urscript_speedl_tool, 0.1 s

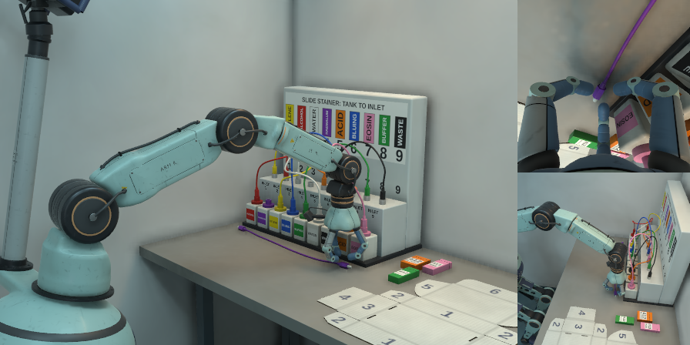R 218 589 1643, 1 100 2, 72 -3 70, 32, tips 0 -24 133, 21 12 132, -20 12 132. Base. Camera 610, 0 21 98, 100 0 0

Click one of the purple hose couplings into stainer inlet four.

speedl(in_tool([0.030, 0.004, 0.048, -0.09, -0.04, -0.01]), a=5)
rq_move(198)
set_thumb([0.000, 0.000, 0.000])
set_index([0.000, 0.000, 0.000])
set_middle([0.000, 0.000, 0.000])
set_base([0.000, 0.000, 0.00])
